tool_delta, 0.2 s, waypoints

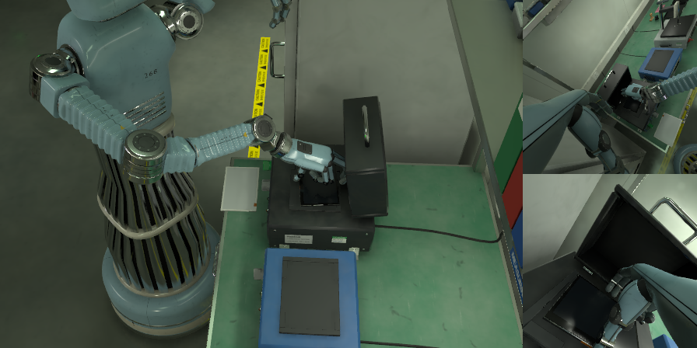R 139 1182 1033, 4 100 -1, 100 -4 -7, 104, tips 15 19 124, 25 140 128, 7 139 128, -10 63 71, -20 61 63. L -36 784 1226, -37 91 20, -79 -42 44, 108, tips 16 -23 126, 25 -155 127, 6 -155 127, -11 -156 122, -28 -156 103. Camera 2115, -2 75 66, 100 2 0

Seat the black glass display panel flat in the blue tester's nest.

R500500494500500500504t501503501i500512500m499517500r500500500l501500500 L500500500m500500500r500500500
